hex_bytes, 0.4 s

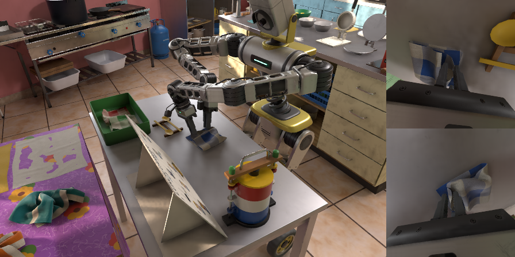R 38 727 1109, -4 94 -33, 43 -28 -86, 15. L -26 727 1070, 31 94 -16, -44 29 85, 15. Base. Camera 757, -2 56 83, 100 4 0

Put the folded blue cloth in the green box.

7EE70F7B5A407E9789DD47F28F67AF63480A86BDCA800800800
